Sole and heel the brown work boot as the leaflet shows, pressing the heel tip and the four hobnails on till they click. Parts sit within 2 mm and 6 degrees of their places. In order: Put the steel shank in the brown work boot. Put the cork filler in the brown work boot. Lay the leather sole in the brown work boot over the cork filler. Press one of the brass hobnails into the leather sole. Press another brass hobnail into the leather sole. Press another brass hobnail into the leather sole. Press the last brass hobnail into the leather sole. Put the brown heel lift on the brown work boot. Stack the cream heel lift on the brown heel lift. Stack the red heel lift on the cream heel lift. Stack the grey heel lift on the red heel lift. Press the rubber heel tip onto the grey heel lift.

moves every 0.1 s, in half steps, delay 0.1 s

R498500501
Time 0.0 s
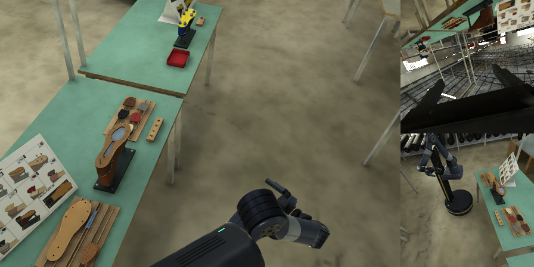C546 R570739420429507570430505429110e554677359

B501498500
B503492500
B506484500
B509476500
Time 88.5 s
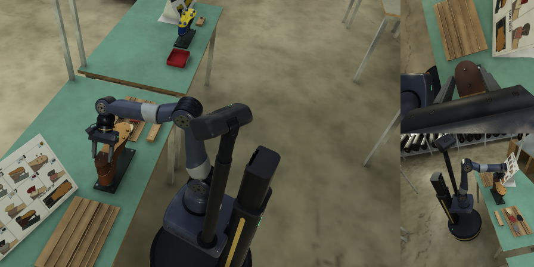C546 R424781477489590457403499523058e509709478

hold
R503502501500500500510
R503502501500500500508
hold
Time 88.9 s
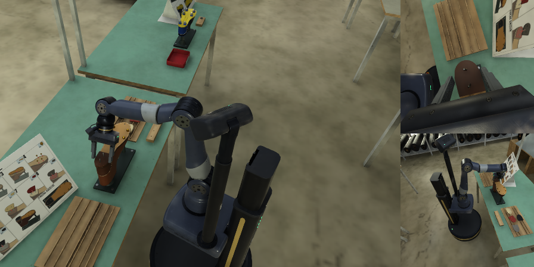C546 R424781477489590457403499523067e509709478

hold
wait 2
R500486500
R500472500
R504456502
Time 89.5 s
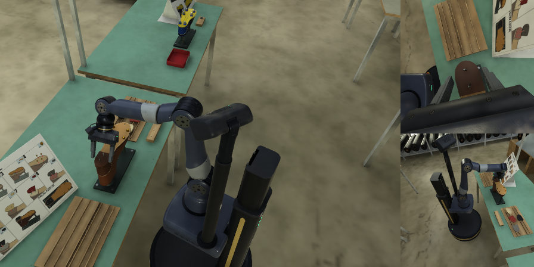C546 R424779477489590457403499523066e509709478

R508448509500500500503
R523458535
R538474566
R544484588
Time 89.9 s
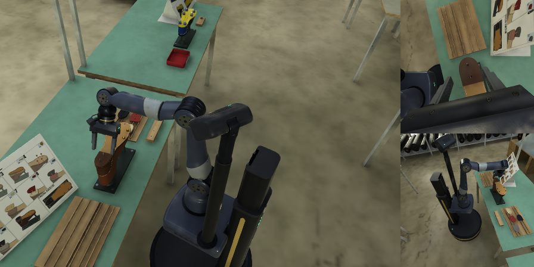C546 R427770482489590458403499523069e511708478

R543492598
R538498601499500498500
R535502604
R533506605507498496500
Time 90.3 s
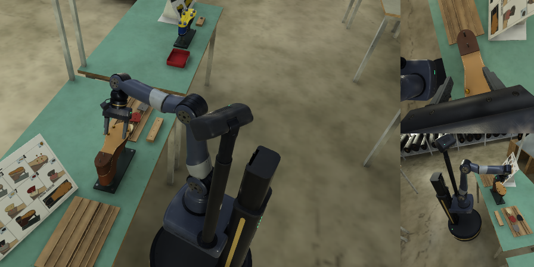C546 R435769503489590457403499523069e512708482

R532508606513498490500
R529512610520496486500
R526518612524496481500
R522526610527496479500
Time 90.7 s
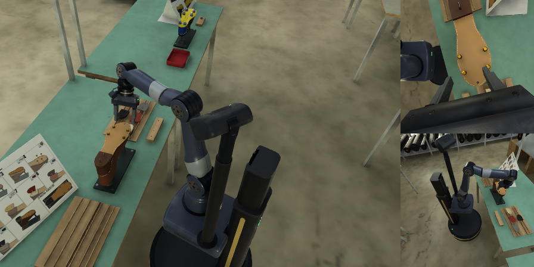C546 R441771527496594467402504522069e508711491

R517536608527498479500
R509548603527498479500
R501562597527498479500
R492576581528498481500
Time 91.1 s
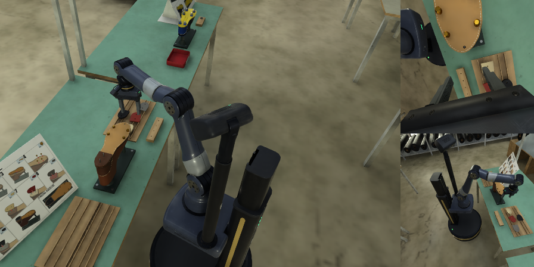C546 R444779550511598485404514522069e500716500

R484584565528500481500
R477594548527500479500
R472598535526500480500
R472592519521502485500
